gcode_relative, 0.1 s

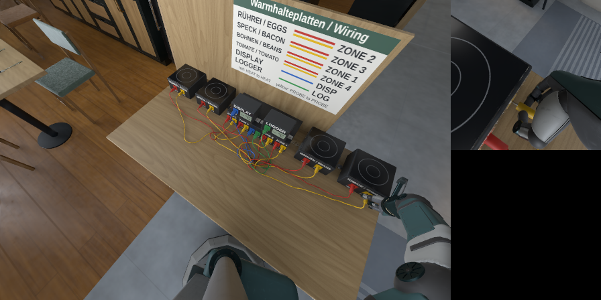R 437 573 826, -42 41 -81, 83 -19 -53, 2, tips 19 34 106, 18 57 107, 6 46 62. Base. Head 108 62. Camera -80 234 1579, -15 45 -88, 95 31 0

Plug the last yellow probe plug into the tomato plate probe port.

G91 G1 X0.2 Y1.3 Z0.5 A0.0 B0.0 C0.0 S0.0
